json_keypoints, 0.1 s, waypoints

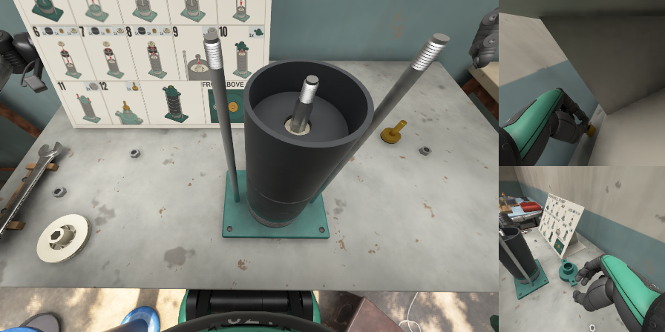R 402 -292 196, -30 45 -84, 82 57 1, 16, tips 16 31 124, 24 62 126, 6 63 125, -10 40 66, -21 39 60. L 693 320 28, 45 -54 -71, -24 69 -68, 0, tips 14 -40 122, 18 -50 125, 7 -44 68, -10 -41 61, -22 -40 55. Base. Head 0 45. Camera 187 0 326, 50 0 -86, 0 -100 0
{"right": {"points": [438.6, -345.5, 297.2, 387.4, -302.1, 196.0, 417.1, -281.7, 196.2], "thumb": [15.5, 31.5, 124.1], "index": [24.2, 62.4, 125.5], "middle": [6.1, 62.7, 125.4], "ring": [-9.8, 40.1, 66.2], "little": [-21.5, 38.6, 59.7]}, "left": {"points": [638.7, 385.3, 113.7, 690.1, 327.4, 21.4, 695.0, 313.6, 35.0], "thumb": [13.9, -39.6, 122.1], "index": [18.4, -49.8, 125.2], "middle": [6.6, -44.2, 68.3], "ring": [-10.3, -41.4, 60.7], "little": [-21.7, -40.3, 55.4]}, "base": [0.0, 0.0, 0.000], "head": [0.002, 0.786]}

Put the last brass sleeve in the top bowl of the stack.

{"right": {"points": [439.3, -345.6, 297.5, 387.9, -301.8, 196.6, 417.4, -281.4, 196.8], "thumb": [15.4, 31.6, 124.1], "index": [24.2, 62.7, 125.4], "middle": [6.1, 63.5, 125.4], "ring": [-9.8, 40.2, 65.9], "little": [-21.3, 38.6, 59.8]}, "left": {"points": [633.9, 400.6, 113.7, 685.8, 343.5, 21.2, 691.0, 329.3, 35.2], "thumb": [13.9, -38.6, 122.1], "index": [17.8, -50.5, 124.7], "middle": [6.6, -44.2, 68.2], "ring": [-10.5, -41.6, 60.5], "little": [-21.2, -39.9, 55.7]}, "base": [0.1, -0.6, 0.000], "head": [-0.008, 0.771]}
